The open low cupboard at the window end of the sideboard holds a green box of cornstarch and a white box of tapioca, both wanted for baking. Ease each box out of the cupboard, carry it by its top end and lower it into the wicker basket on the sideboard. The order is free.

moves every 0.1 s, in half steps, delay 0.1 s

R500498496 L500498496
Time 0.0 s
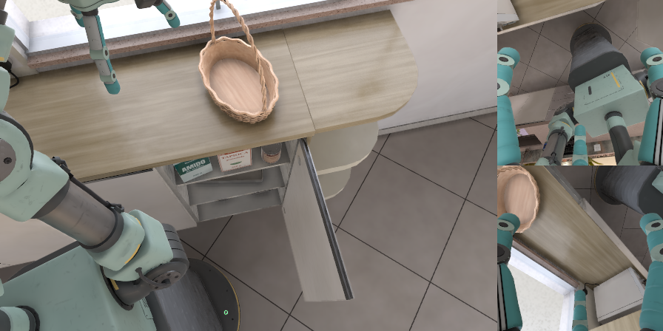C568 R445599339500600500412500453142t500418647i571541647m429541647e422578284 L372599305500600500588500547142t500582647i571459647m429459647e349579250

Rt500498499i502501499m498501499
Rt500490495i509505495m491505495
Rt500481488i517510489m483510489
Rt500476483i521512484m479512484
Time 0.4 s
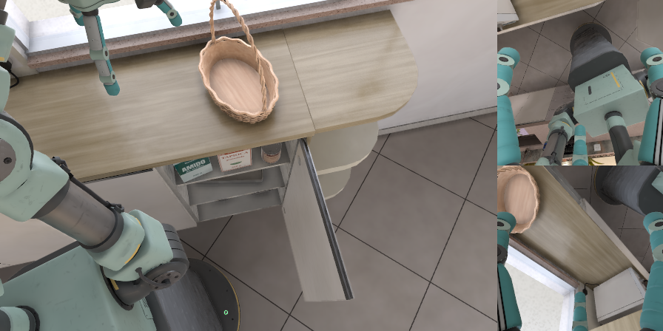C568 R445599339500600500412500453142t500408641i579546642m421546642e422578284 L372599305500600500588500547142t500582647i571459647m429459647e350579250

Rt500481485i517510486m483510486
Rt500491491
Rt500498497
hold
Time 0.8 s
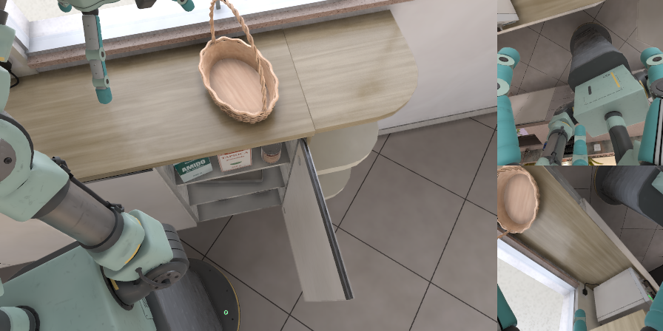C568 R445599339500600500412500453142t500391627i596555629m404555629e422578284 L372599305500600500588500547142t500582647i571459647m429459647e350579250

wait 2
R502498496
R508502498497498496500
R517506498497494494500
R528510499493492492500
R537514500492490489500
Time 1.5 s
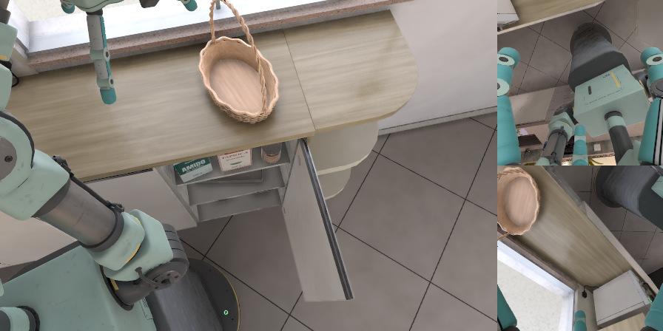C568 R448600339503600498413501451142t500391627i596555629m404555629e422578285 L372599305500600500588500547142t500582647i571459647m429459647e350579250

R546518500491488488500
R553520499488486484500
R561522497486484483500
R567524498483480481500
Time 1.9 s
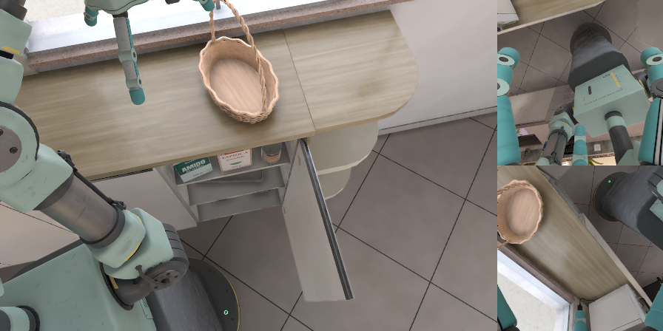C568 R457604340511599492417505444142t500391627i596555629m404555629e422578288 L372599305500600500588500547142t500582647i571459647m429459647e350579250

R576526499481478480500
R583526498479476477500e502510538
R591526497477474476500e500512541
R595526498474470477500e499514543
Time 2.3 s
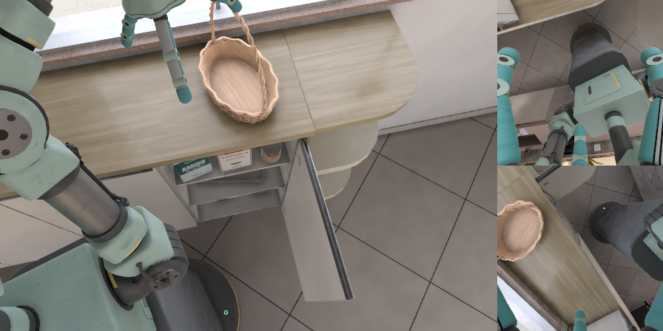C568 R471609340525595482427507432142t500391627i596555629m404555628e423580294 L372599305500600500588500547142t500582647i571459647m429459647e350579250

R599526498471468477500e504514546
R602526497468466475500e504516546
R608524495466464474500e503518548
R610524495463462475500e505520549
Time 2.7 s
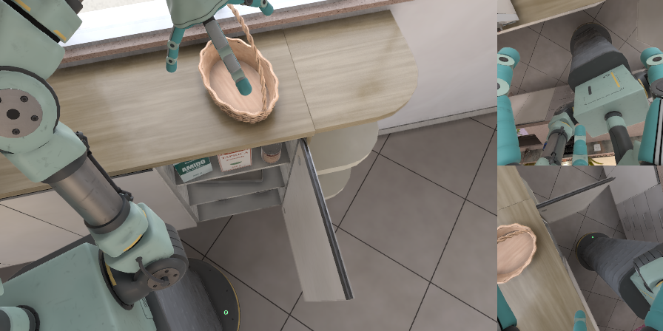C568 R489614340542586472442502419142t500391627i596555629m404555628e425582301 L372599305500600500588500547142t500582647i571459647m429459647e349579250

R612520496461460476500e506522551
R613520498458458477500e506524551
R613518498455456478500e507526554
R613516498454456479500e507528554
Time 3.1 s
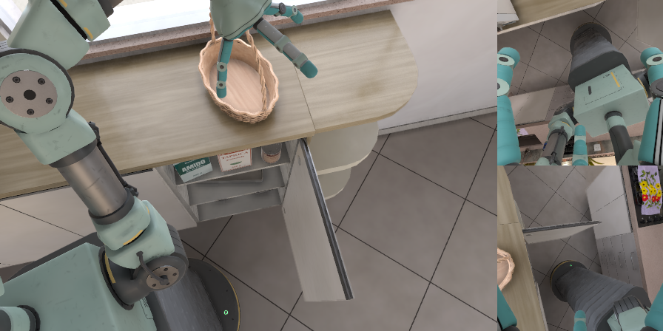C568 R510617339560572465463487408142t500391627i596555629m404555628e426585309 L372599305500600500588500547142t500582647i571459647m429459647e349579250

R610514499452456480500e509530555
R607512500451454482500e509532555
R603510500448454483500e509534555
R600510500447454484500e510536553
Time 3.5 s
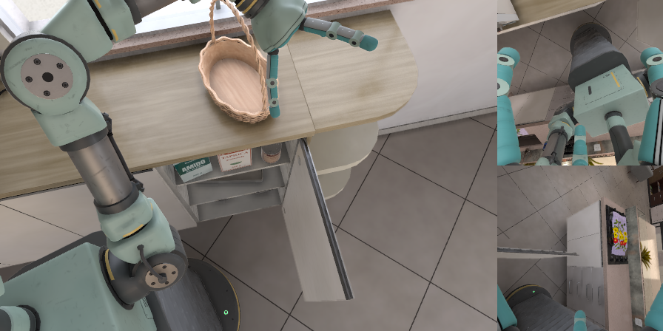C568 R529620340576554465485462409142t500391627i596555629m404555628e428590318 L372599305500600500588500547142t500582647i571459647m429459647e349579250

R595510502444454485500e511538554
R589510504443454487500e512540552
R583510502441456486500e512540552
R576510503443456487500e513542551
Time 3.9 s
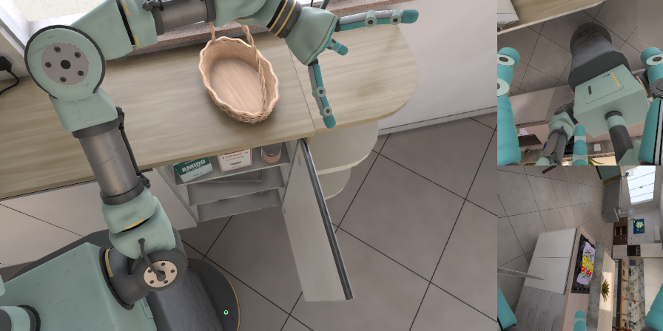C568 R545621341588537471503434425142t500391627i596555628m404555628e430596327 L372599305500600500588500547142t500582647i571459647m429459647e349579250

R569510504442458489500e514542549
R562510504441458490500e513544546
R554512505441458490500e514544544
R546514503441460490500e515546543
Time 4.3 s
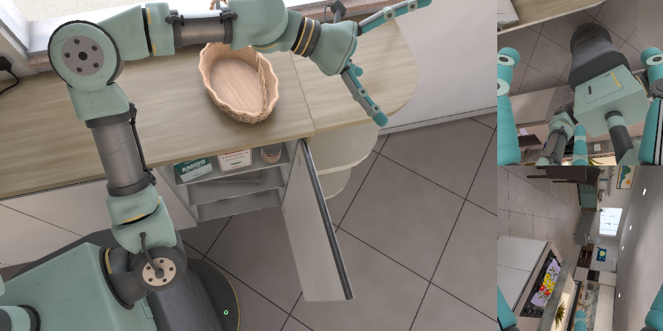C568 R557624343596523484514412455142t500391627i596555628m404555628e433603334 L372599305500600500588500547142t500582647i571459647m429459647e349579250

R539514503443460491500e516546541 L498500495
R533516502443462491500e515546538
R527514501446464491500
R521516500448466492500
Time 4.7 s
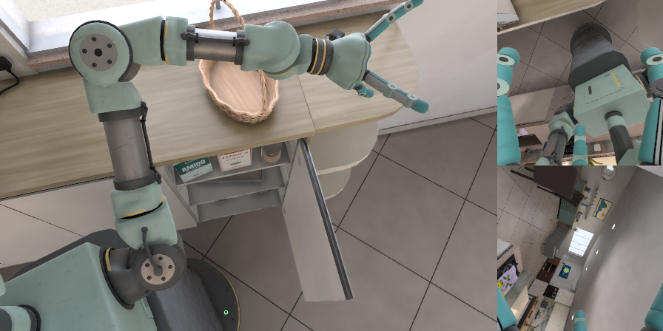C568 R564626344599515499515402490142t500391627i596555628m404555628e436610341 L372599305500600500588500547142t500582647i571459647m429459647e349579250

R514516499449466493500
R508518498449468493500e516542529
R502518496451470494500e515538527
R497518496454472493500e514536524
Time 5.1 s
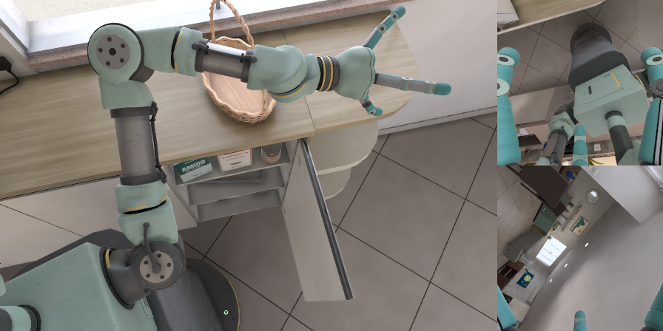C568 R566630345598513514510403523142t500391627i596555628m404555628e439617346 L372599305500600500588500547142t500582647i571459647m429459647e349579250

R496516495455472494500e515536522
R491516495458474493500
R490518492460476494500
R488516493464478494500e514532517
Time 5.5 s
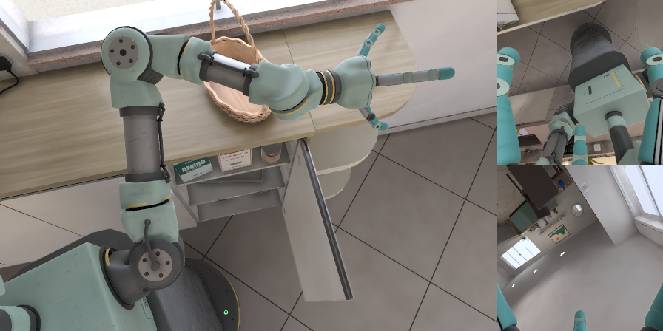C568 R565633345596514526500412548142t500391627i596555628m404555628e441623349 L372599305500600500588500547142t500582647i571459647m429459647e349579250

R488516493466480495500e512530516
R486514492470482497500e511528513
R486514492472482496500e509526512
R486512492474484497500e510524510
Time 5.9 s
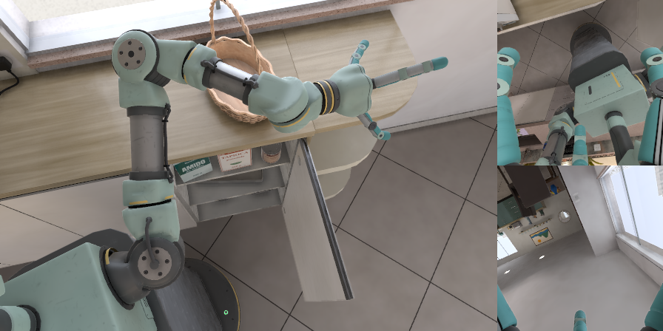C568 R562637345593518533492423563142t500391627i596555628m404555628e443627351 L372599305500600500588500547142t500582647i571459647m429459647e349579250

R489510491477486496500e509520509
R489508491481488497500e507518508
R490506492486490497500e503514506
R491504495489492499500e502514505
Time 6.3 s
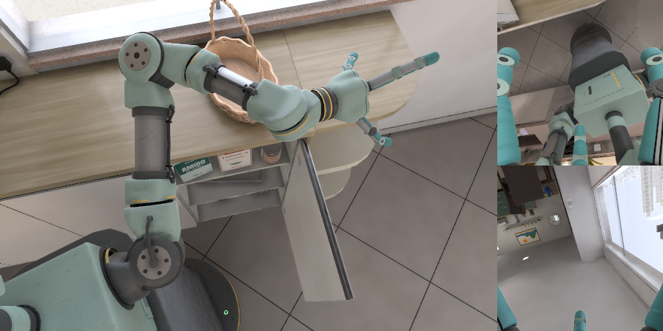C568 R561639344590520538485432571142t500391627i596555628m404555628e445630352 L372599305500600500588500547142t500582647i571459647m429459647e349579250

R494502494491496500500
hold
R497500494
hold
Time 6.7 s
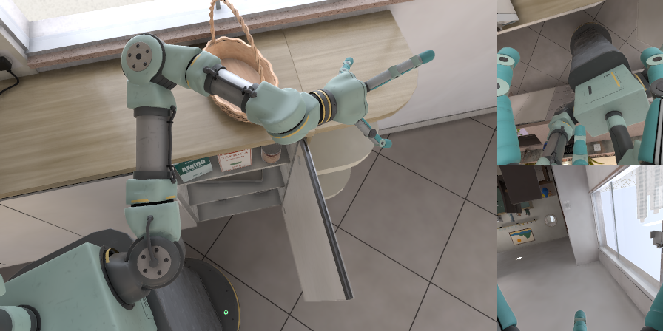C568 R560640344590522539484435574142t500391627i596555628m404555628e446631353 L372599305500600500588500547142t500582647i571459647m429459647e349579250

R497498496500498500500
hold
hold
R500496496
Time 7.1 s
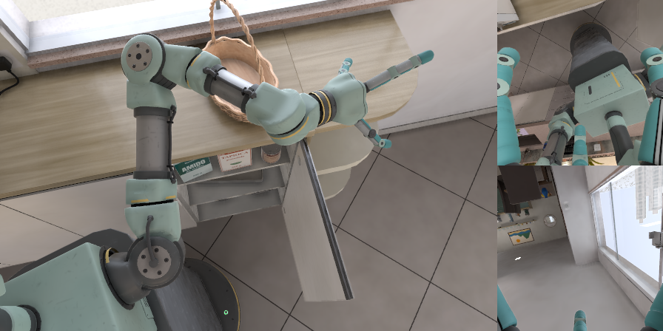C568 R560640344589522540483435574142t500391627i596555628m404555628e446631353 L372599305500600500588500547142t500582647i571459647m429459647e349579250

Re510540515
Re522576526
Re534608533
Re542614528
Re551614519
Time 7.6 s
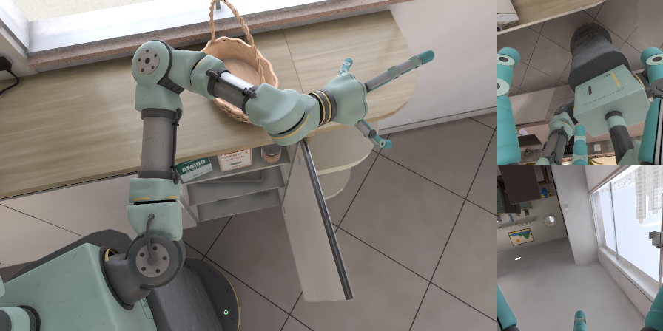C568 R560640344589522539483435574142t500391627i596555628m404555628e451645357 L372599305500600500588500547142t500582647i571459647m429459647e349579250

Re555612512
Re560608503
Re562602495
Re569598488
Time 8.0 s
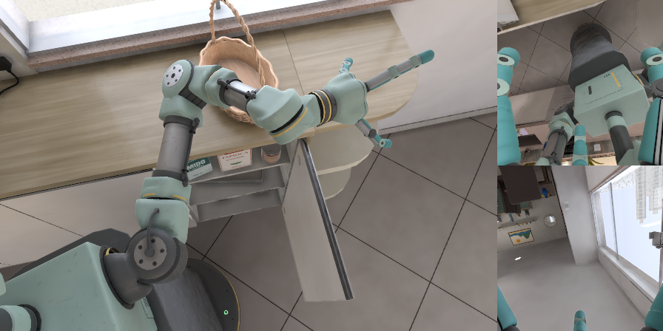C568 R560640344589522539483435574142t500391627i596555628m404555628e461663358 L372599305500600500588500547142t500582647i571459647m429459647e349579250

Re566590484
Re574586474
Re571580471
Re571572466
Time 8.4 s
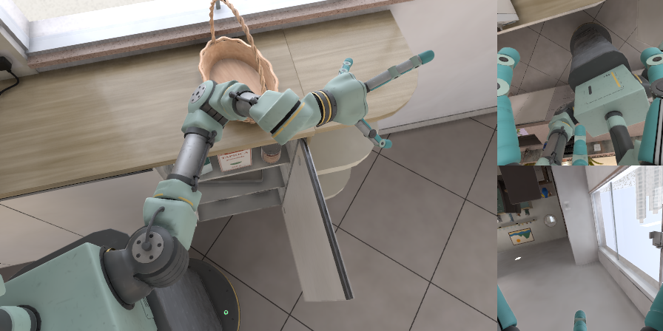C568 R560640344589522539483435574142t500391627i596555628m404555628e474677354 L372599305500600500588500547142t500582647i571459647m429459647e349579250

Re565558465
hold
hold
hold
